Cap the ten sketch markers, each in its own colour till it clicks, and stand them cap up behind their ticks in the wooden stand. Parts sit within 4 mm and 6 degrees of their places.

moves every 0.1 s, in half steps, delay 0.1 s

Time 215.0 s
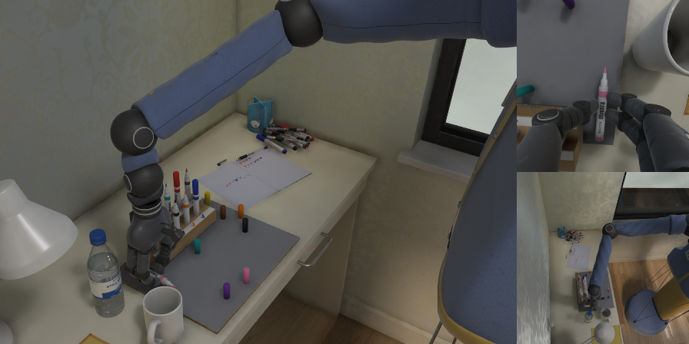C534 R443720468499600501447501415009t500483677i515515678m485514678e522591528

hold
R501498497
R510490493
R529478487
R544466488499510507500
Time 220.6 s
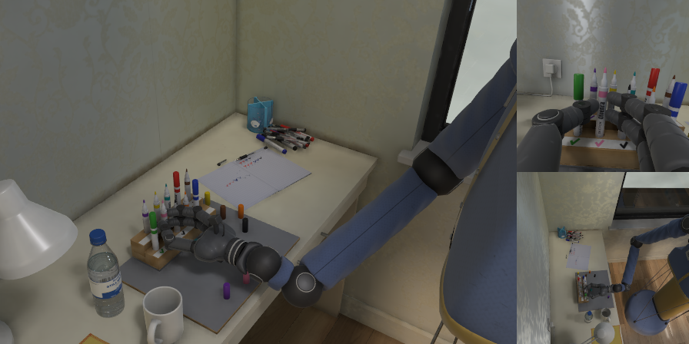C534 R449707497415501553553499585009t500483677i515515678m485514678e607674510

R501518497
R501512497
R501508497t500504499i500497499m500497499
Rt500501500i500499500m500499500
Rt500499500i500501500m500501500
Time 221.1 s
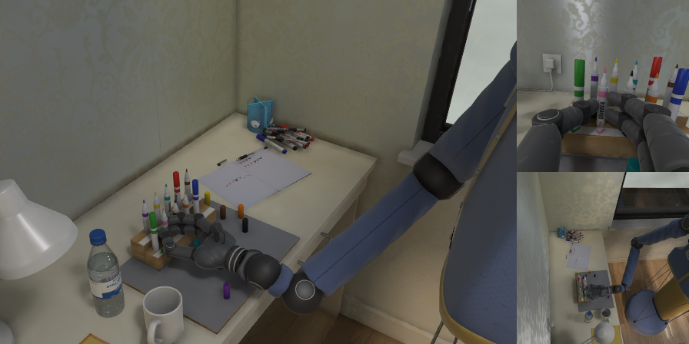C534 R449712496415501553553499585009t500483677i515515678m485514678e607675508

Rt500498500i500502500m500502500
Ri500502500
hold
Rm500502500
Ri500501500
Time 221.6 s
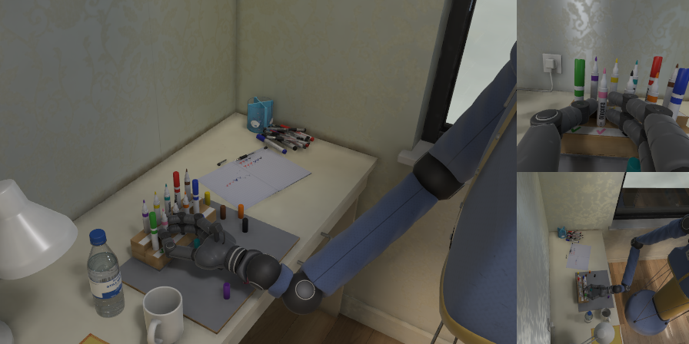C534 R449712496415501553553499585013t500481677i515517678m485516678e607675508

hold
hold
hold
R505498497501496493500t500501500i500499500m500499500
R511496494505492484500e513480536
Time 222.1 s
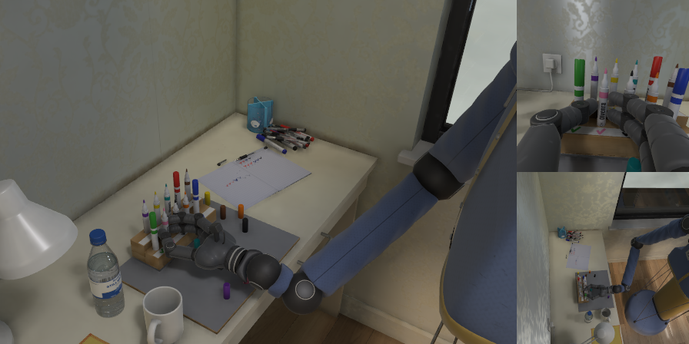C534 R449712496415502553553498585015t500481677i515518678m485518678e607675508

R519494490513486473500e522464558
R528492485519480463500e533450578
R542490477525470450500e543430602
R551486473532460445500e546410616
R557484474536454444500e543396618
